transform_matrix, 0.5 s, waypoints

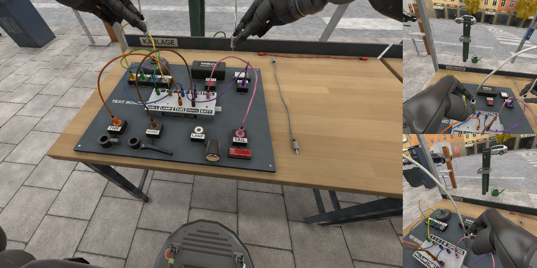R 587 -21 233, -8 66 -75, 99 11 -1, 1, tips 13 36 124, 16 59 126, 7 45 64, -10 42 57, -22 41 52. L 518 192 286, 23 -61 -76, -93 -36 0, 1, tips 14 -35 124, 16 -58 127, 7 -44 65, -10 -42 58, -22 -41 52. Base. Camera 148 11 420, 57 9 -82, 12 -99 -2
right matrix: -0.079 0.994 -0.080 0.587 0.742 0.112 0.661 -0.021 0.666 -0.007 -0.746 0.233; gripper: 0.001; thumb: 0.013 0.036 0.124; index: 0.016 0.059 0.126; middle: 0.007 0.045 0.064; ring: -0.010 0.042 0.057; little: -0.022 0.041 0.052
left matrix: 0.270 -0.934 0.233 0.518 -0.706 -0.356 -0.612 0.192 0.655 0.001 -0.756 0.286; gripper: 0.001; thumb: 0.014 -0.035 0.124; index: 0.016 -0.058 0.127; middle: 0.007 -0.044 0.065; ring: -0.010 -0.042 0.058; little: -0.022 -0.041 0.052
base: 0.000 0.000 0.000

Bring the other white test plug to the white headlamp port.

right matrix: -0.208 0.961 -0.181 0.669 0.716 0.276 0.641 0.046 0.667 0.003 -0.745 0.160; gripper: 0.000; thumb: 0.015 0.051 0.119; index: 0.019 0.043 0.121; ring: -0.010 0.043 0.056; little: -0.022 0.042 0.051
left matrix: 0.291 -0.924 0.248 0.520 -0.703 -0.382 -0.600 0.202 0.649 0.000 -0.761 0.208; gripper: 0.000; thumb: 0.015 -0.044 0.122; index: 0.017 -0.050 0.124; ring: -0.010 -0.042 0.057
